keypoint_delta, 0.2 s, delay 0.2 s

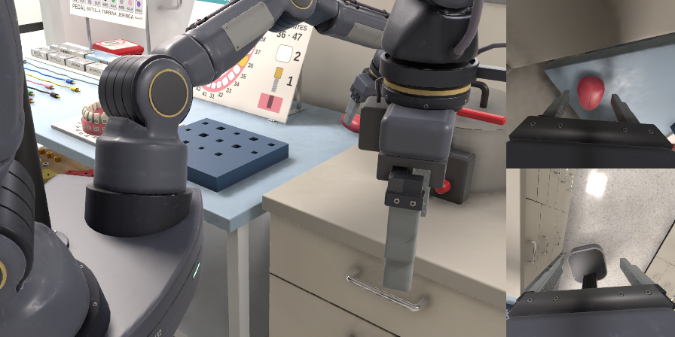R 129 258 423, 0 100 0, -35 1 -94, 110. L 259 475 1318, -22 90 37, -86 0 -51, 78. Base. Camera 511, 0 42 91, 100 1 0

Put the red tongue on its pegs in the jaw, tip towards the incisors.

R500500500 L499518501536501519467500479 B500500500
